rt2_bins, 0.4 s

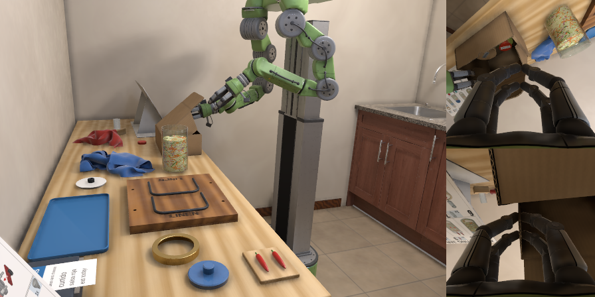R 480 -111 137, 98 -4 -21, 6 100 7, 0, tips 19 -8 146, 18 6 145, -18 6 146, -18 -7 145. L 386 131 228, 76 -11 -64, 39 87 31, 0, tips 18 8 146, 18 -7 147, -18 -8 147, -18 7 147. Base. Camera 797 1566 460, -29 -92 -28, -95 30 2

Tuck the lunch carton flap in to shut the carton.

0 128 128 128 128 128 128 255 128 128 128 128 128 128 128 128 128 128 128 128 124 109 150 166 147 90 255 128 126 127 128 132 126 128 132 126 128 124 126 128 128 128
